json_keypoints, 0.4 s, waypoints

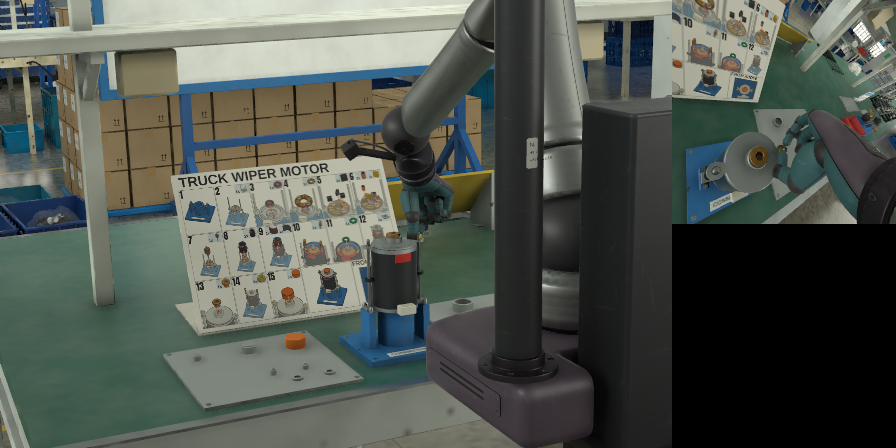R 561 -30 179, 1 -1 -100, 74 -67 2, 4, tips 18 33 106, 18 60 108, 6 45 63, -10 42 57, -22 41 51. Base. Camera -1074 771 662, 90 -36 -24, -38 -93 -3
{"arm": {"points": [559.5, -28.1, 298.9, 551.9, -21.9, 178.7, 569.6, -37.9, 179.1], "thumb": [18.5, 33.5, 106.0], "index": [18.2, 59.9, 107.6], "middle": [6.4, 44.8, 63.5], "ring": [-9.9, 42.0, 56.8], "little": [-22.4, 41.0, 51.1]}, "base": [0.0, 0.0, 0.000]}

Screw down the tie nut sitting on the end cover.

{"arm": {"points": [560.1, -29.7, 299.1, 549.1, -29.2, 178.9, 574.6, -30.1, 179.3], "thumb": [17.7, 32.4, 106.5], "index": [18.2, 62.2, 108.0], "middle": [6.4, 44.1, 71.0], "ring": [-9.8, 40.6, 60.4], "little": [-21.3, 39.5, 55.3]}, "base": [0.1, -0.2, 0.000]}
